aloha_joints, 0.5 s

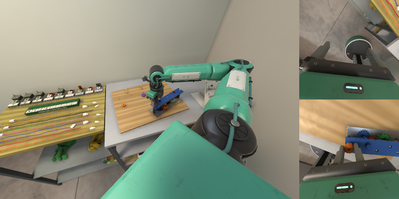R joints 95 86 -98 131 -92 87 37, 395 -397 118, 0 1 -100, 15 -99 -1, 28. L joints 111 57 -96 109 104 -97 52, 534 300 267, 0 0 -100, 0 -100 0, 110. Torso joints 634. Base. Head -46 44. Camera 111 -59 579, 50 -52 -70, -72 -70 0
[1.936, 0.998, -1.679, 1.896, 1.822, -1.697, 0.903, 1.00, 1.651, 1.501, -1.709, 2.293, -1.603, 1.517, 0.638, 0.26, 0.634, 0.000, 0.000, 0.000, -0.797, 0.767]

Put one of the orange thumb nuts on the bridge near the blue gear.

[1.934, 0.997, -1.676, 1.895, 1.822, -1.699, 0.904, 1.00, 1.762, 1.500, -1.822, 2.291, -1.598, 1.511, 1.718, 0.17, 0.633, 0.000, 0.000, 0.000, -0.797, 0.767]
